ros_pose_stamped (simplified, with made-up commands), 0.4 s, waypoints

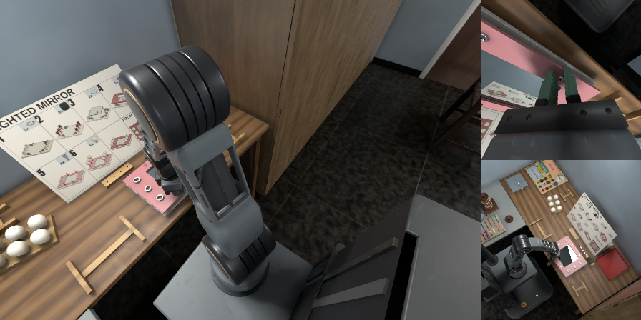R 353 -68 831, -1 0 -100, -72 70 0, 15. Base. Head -55 53. Camera -17 106 1454, 35 -50 -80, -82 -57 0
pose: {position: {x: 0.3529, y: -0.0680, z: 0.8305}, orientation: {x: 0.390, y: -0.921, z: -0.001, w: 0.004}}
gripper: {position: 0.0153}
base: {forward: 0.0000, left: 0.0000, turn_left: 0.000}
head: {pan: -0.959, tilt: 0.921}

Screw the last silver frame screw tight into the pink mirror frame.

pose: {position: {x: 0.3529, y: -0.0680, z: 0.8304}, orientation: {x: 0.765, y: -0.644, z: -0.001, w: 0.002}}
head: {pan: -0.957, tilt: 0.921}
